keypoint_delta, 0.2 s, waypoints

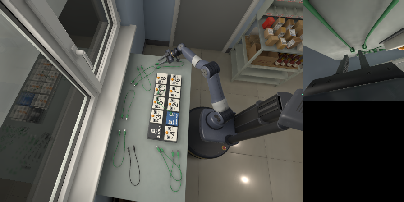R 71 1122 842, -81 57 -15, 19 0 -98, 32. Base. Camera 1935, -1 93 38, 100 1 0

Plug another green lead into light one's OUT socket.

R484516498501501500501501500 B500500500
